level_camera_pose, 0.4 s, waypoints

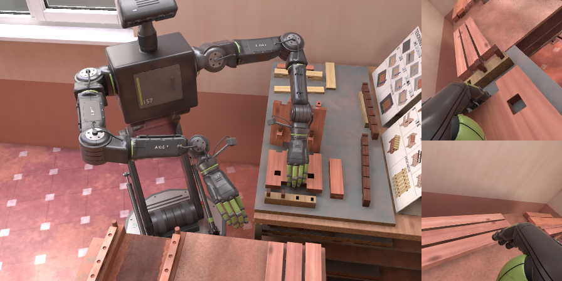R 26 1018 859, 21 97 -13, 46 -21 -86, 96, tips 15 -12 123, 21 106 124, 4 106 125, -13 107 122, -28 104 102. L 247 1148 1138, 0 100 0, 17 0 99, 95, tips 15 8 124, 21 -103 125, 4 -101 125, -13 -101 122, -28 -99 105. Base. Camera 1972, -3 65 76, 100 4 0
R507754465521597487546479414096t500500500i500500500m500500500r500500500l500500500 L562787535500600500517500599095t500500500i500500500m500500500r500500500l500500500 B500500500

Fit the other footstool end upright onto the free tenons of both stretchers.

R507754464t501500500m501500500r500499500l500499500 L562787535500600501516499599076t502449496i499527503m500513500r500506501l500501501
